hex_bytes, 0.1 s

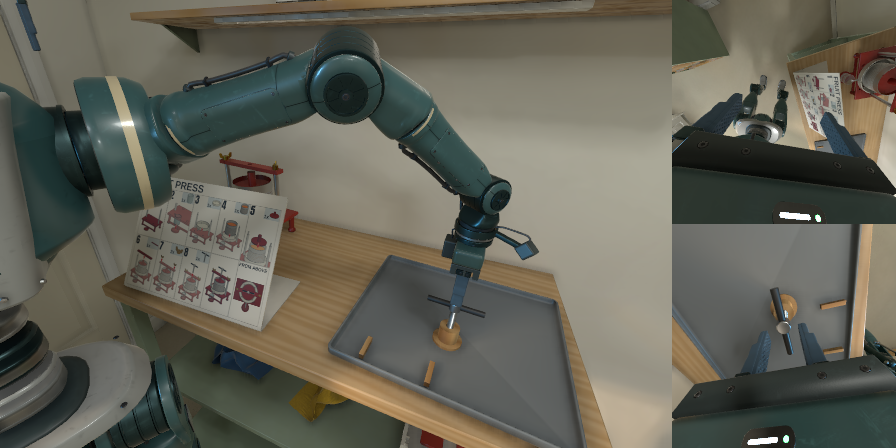R 249 386 473, 0 100 1, -46 0 -89, 40. L -625 -31 640, 0 100 0, 81 0 59, 110. Base. Camera 522, 1 45 89, 100 -2 0

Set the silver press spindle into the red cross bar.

8067F788E800800800A3E800800800800800800000800800800
